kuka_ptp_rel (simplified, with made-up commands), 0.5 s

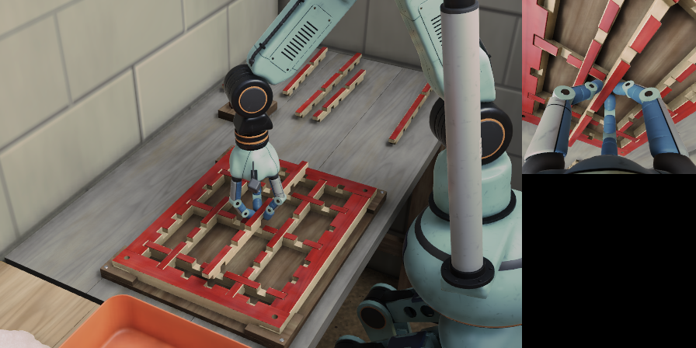R joints -40 11 119 -6 45 43, 271 256 69, -8 1 -100, 100 1 -8, 15, tips 0 -18 147, 11 8 145, -11 8 146. Torso joints 166. Base. Camera -245 1161 889, 40 -71 -58, -87 -49 0

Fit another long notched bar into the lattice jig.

PTP_REL {A1 0.77, A2 1.27, A3 0.53, A4 0.60, A5 -1.73, A6 -1.11}
GRIP(0.6)
